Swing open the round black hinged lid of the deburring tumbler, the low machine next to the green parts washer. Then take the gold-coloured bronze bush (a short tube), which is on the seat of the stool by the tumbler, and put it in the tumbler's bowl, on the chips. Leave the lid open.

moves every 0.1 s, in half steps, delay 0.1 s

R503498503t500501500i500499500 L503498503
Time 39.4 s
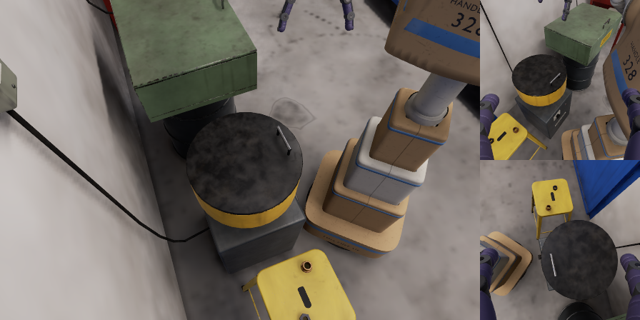C561 R531606393496586449401489489126t500426646i500574647e520567476 L627586339428552547553496585126t500575646i500426647e736556327

R494506500499508496500t500512500i500488500
R479516494497518487500e492516498
R465526490498528479500t500510499i500490499e489524501
R458534488497536472500t500507499i500490499e489528503
R454538487496540470500t500506500i500489500e491528502
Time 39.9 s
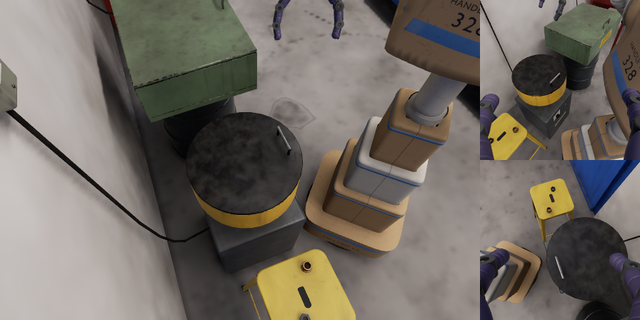C561 R526611391499586449400502505105t500439646i500560647e518571476 L628586339428552547553496585126t500575646i500426647e736556327

R453540489495542472500t500506500i500488500e498520506
R457540490497542472500t500506500i500488500e505506512
R459540491497542472500t500507500i500488500e507498512
R463544492497542472500t500508500i500488500
R469546491497542474500t500508500i500488500
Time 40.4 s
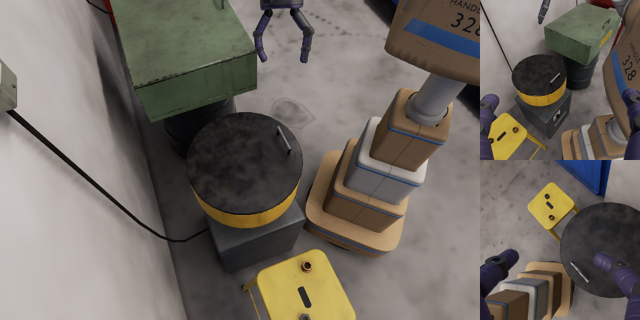C561 R513623387503584446414530541077t500449646i500542647e518575477 L627586340428552547553496585126t500575646i500426647e736556327

R473548492499542475500t500508500i500488500
R477550493501542475500t500508500i500488500
R481552495501544475500t500509500i500489500
R483552495501544475500t500512500i500495500 L504498501
R484552498501542475500t500512500i500496500
